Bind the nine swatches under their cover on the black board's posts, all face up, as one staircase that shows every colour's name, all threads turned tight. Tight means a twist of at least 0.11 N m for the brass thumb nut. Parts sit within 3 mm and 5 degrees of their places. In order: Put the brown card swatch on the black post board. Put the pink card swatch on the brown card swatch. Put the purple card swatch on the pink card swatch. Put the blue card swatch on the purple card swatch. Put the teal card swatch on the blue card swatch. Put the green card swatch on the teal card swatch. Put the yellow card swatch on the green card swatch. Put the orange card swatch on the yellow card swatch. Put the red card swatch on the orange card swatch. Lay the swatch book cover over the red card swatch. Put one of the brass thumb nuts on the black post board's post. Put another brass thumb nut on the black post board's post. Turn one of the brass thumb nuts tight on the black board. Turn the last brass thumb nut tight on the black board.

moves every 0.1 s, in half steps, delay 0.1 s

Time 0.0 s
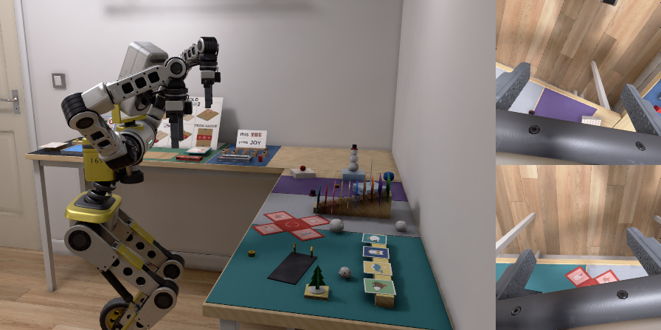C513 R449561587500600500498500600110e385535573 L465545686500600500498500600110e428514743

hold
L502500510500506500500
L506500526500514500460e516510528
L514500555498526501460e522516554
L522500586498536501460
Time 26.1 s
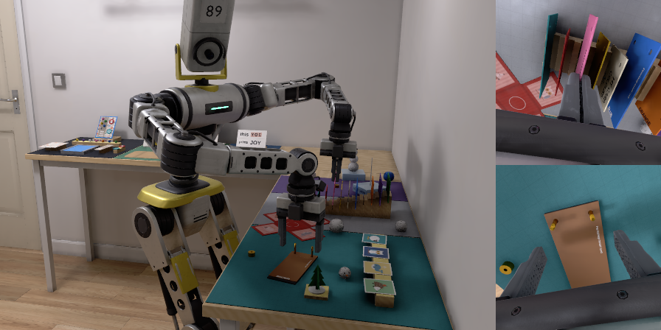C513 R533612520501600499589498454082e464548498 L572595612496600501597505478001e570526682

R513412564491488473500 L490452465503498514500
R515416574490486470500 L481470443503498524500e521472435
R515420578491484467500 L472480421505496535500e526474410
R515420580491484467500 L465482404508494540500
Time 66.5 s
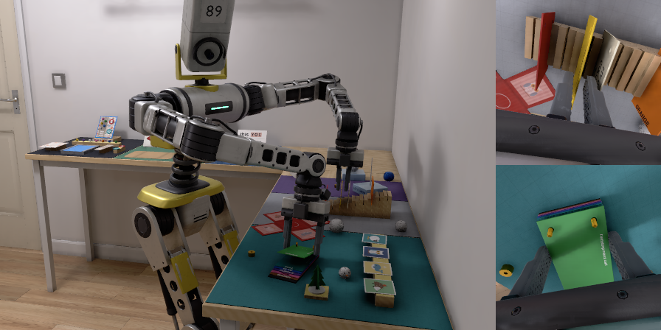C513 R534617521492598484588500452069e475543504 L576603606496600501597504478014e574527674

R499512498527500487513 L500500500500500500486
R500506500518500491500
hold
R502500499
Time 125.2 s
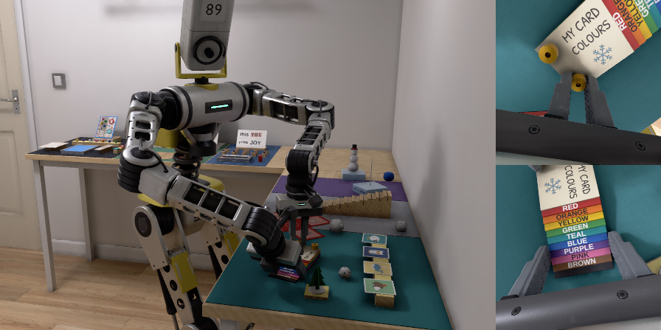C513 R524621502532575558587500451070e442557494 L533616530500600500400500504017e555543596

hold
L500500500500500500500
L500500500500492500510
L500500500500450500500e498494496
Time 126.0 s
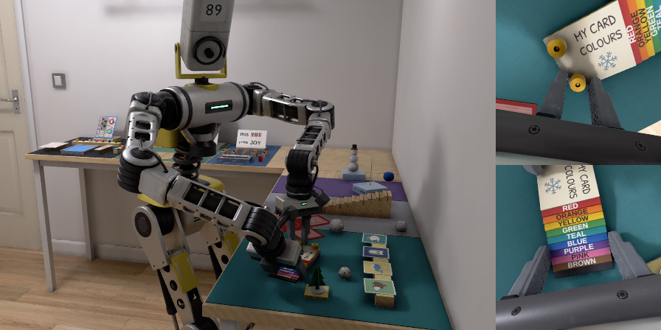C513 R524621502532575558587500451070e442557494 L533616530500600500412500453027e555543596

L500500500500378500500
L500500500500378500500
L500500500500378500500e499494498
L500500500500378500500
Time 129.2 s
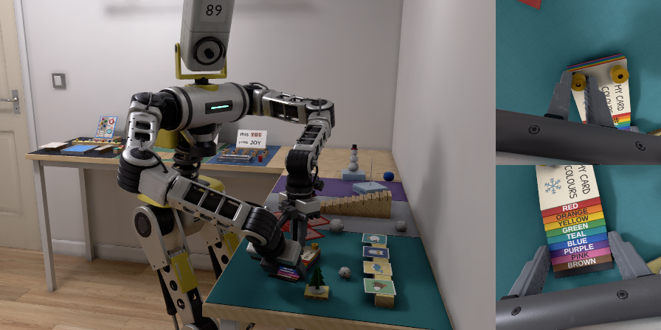C513 R524621502532574558587500451070e442557493 L533616530501600500545500411017e555542596

L500500500500622500500e499500498
L500500500500622500500
L500500500500624500500
L500500500501622502500e499500498
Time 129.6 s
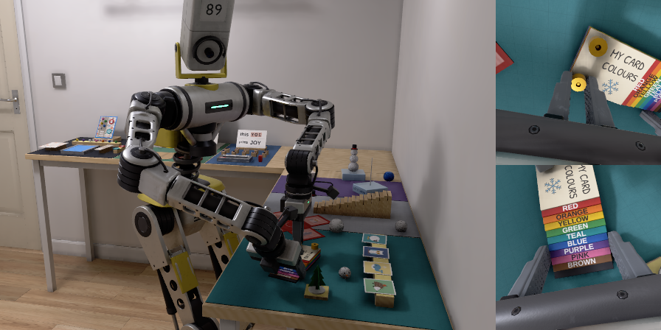C513 R524621502532575558587500451070e442557494 L533616530501600500448500415017e555543596

L500500500500622500500
L500500500500622500500
L500500500500614500500
L500500500500572500500e498496496
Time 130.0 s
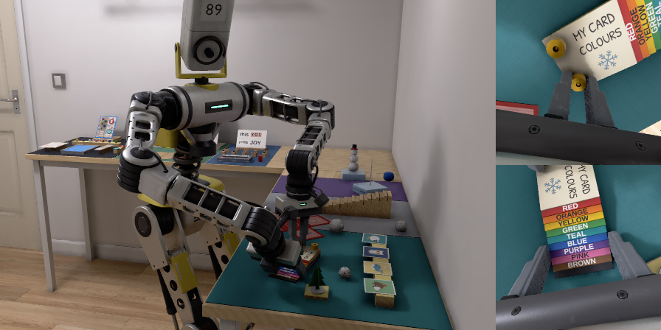C513 R524621502532575558587500451070e442557494 L533617530500600500401500487017e555543596

L500500500500528500500
hold
hold
L500498500500450500510
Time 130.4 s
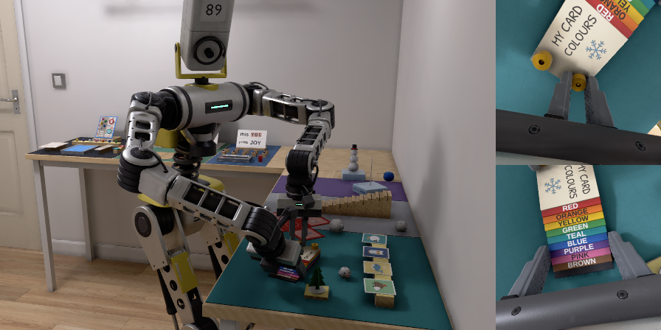C513 R524621502532575558587500451070e442557494 L533617530500600500400500509017e555542596

L500498500500400500500
L500500500500378500500e498498496
L500502500500378500500
L500500500500378500500
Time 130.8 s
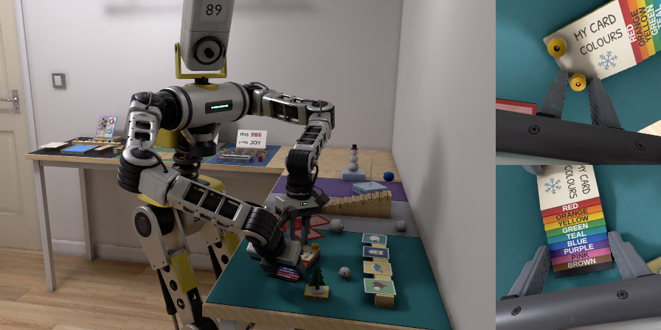C513 R524621502532575558587500451070e442557494 L533616530500600500412500453027e555542596

L500498500500378500500e499496498
L500500500500378500500
L502498499500378500500
L500498500500378500500e500498500
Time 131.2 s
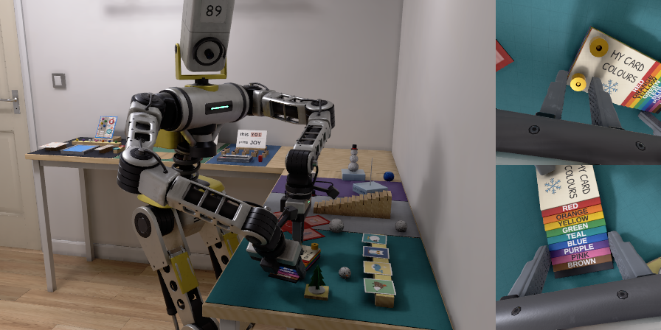C513 R524621502532575558587500451070e442557493 L533616530500600500493500400027e555542596

L500500500500378500500
L500500500500378500500e499496498
L500500500500378500500
L500498500500378500500
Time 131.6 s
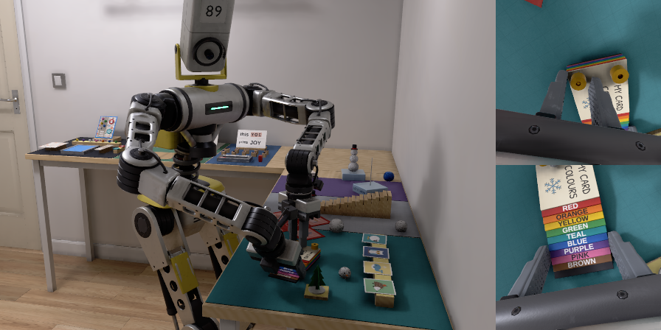C513 R524621502532575558587500451070e442557493 L533616530500600500574500432027e555542596

L498500501500378500500e499496498
L500500500500378500500
L500500500500378500500
L500500500500378500500e497496499
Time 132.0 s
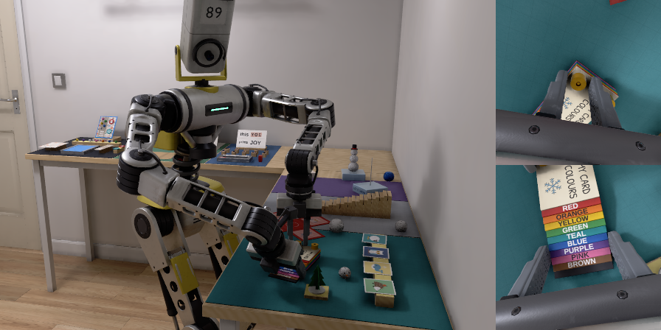C513 R524621502532575558587500451070e441558493 L533616530500600500600500504027e555541596

L500500500500378500500
L500500500500378500500
L500502500500378500500e499494498
L500498500500378500500
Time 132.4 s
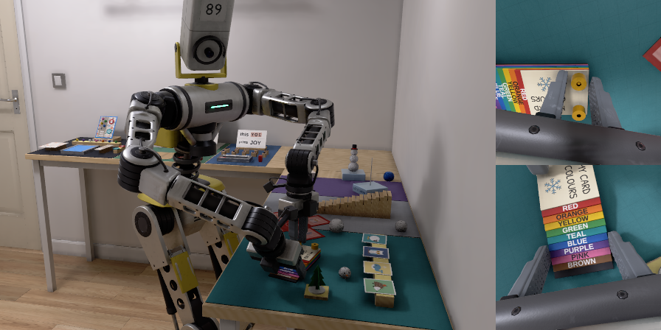C513 R524621502532574558587500451070e442557494 L533616530500600501549499587027e554541595

L498498501500394500481
L500498500500478500500
L500500500500568500500
L500500500500612500500e500500500
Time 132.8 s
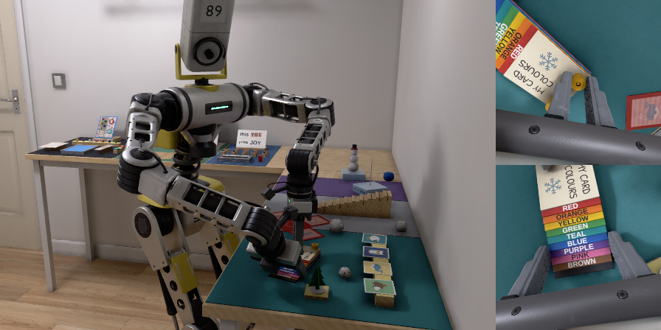C513 R524621502532575558587500451070e442557493 L533616530500600501511499599017e555541595

L500500500500622500500
L500500500500624500500e500498500
L500500500500622500500
L500500500500622500500
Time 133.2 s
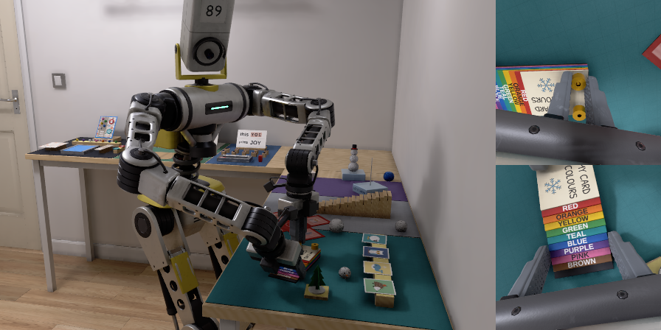C513 R524621502532575558587500451070e442557493 L533616530501600500584499554017e555541596

L500500500501622502500e500502500
L500500500501622502500
L499500498500622500500
L499500498500622500500e501502502
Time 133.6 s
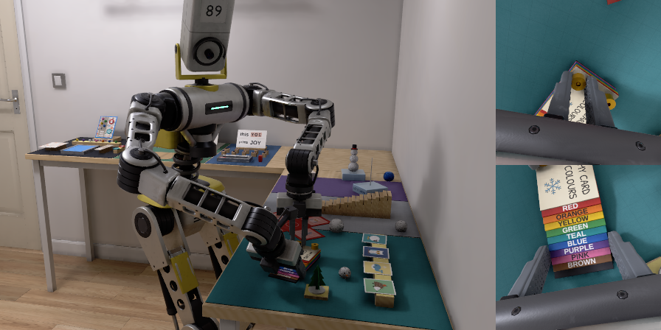C513 R524621502532575558587500451070e442557493 L533616530500600500598500479017e555541596

L500500500500622500500
L500500500500622500500e500496500
L500500500500622500500
L500500500500622500500
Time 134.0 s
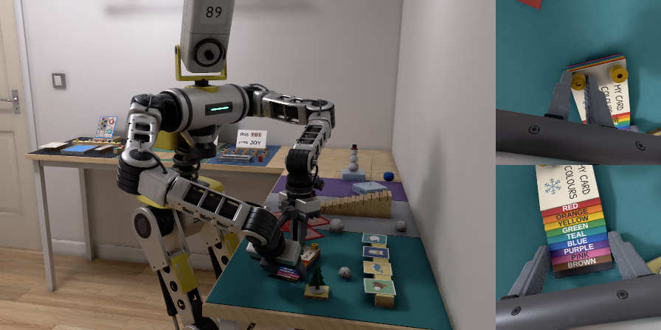C513 R524621502532575558587500451070e442557493 L533616530501600500545500410017e555542596

L500502500500622500500e499502498
L500500500500622500500
L500500500500622500500
L500500500500624500500e498500496
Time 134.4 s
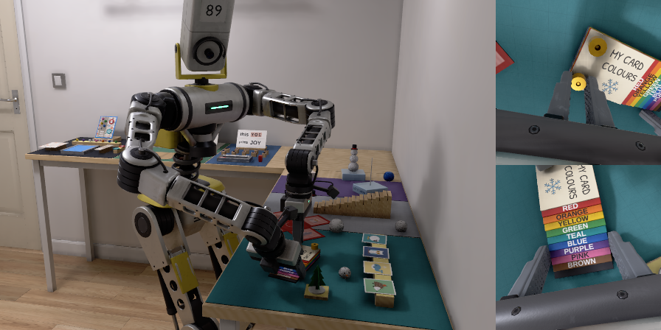C513 R524621502532575558587500451070e442557493 L533616530500600500458500409017e555542596

L500500500500624500500
L500500500500622500500
L500500500500614500500
L500500500502572499500e496498495
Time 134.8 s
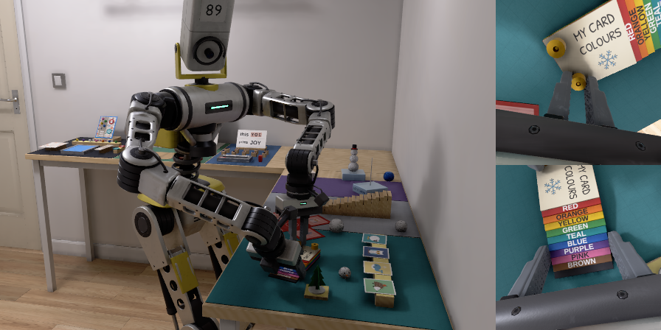C513 R524621502532575558587500451070e442557493 L533616530500600500403500477017e555543596

L500500500500528500500
hold
L500500500500500500500
hold
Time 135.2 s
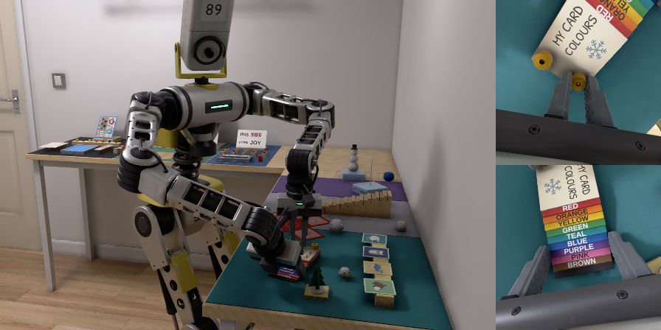C513 R524621502532575558587500451070e442557494 L533616530500600500400500509017e555542596

hold
L500500500500450500510
L500500500500400500500e499498498
L500500500500380500500
